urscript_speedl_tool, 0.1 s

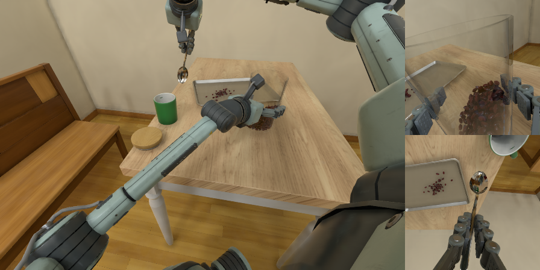R -53 142 621, -5 76 65, -97 -20 16, 8. L 199 271 480, 67 26 69, 72 0 -70, 96. Camera 386, 0 64 77, 100 0 0

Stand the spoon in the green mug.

speedl(in_tool([0.157, 0.105, -0.077, -0.02, 0.09, 0.20]), a=5) # right
rq_move(244) # right
speedl(in_tool([0.000, 0.000, 0.000, 0.00, 0.00, 0.00]), a=5) # left
rq_move(68) # left
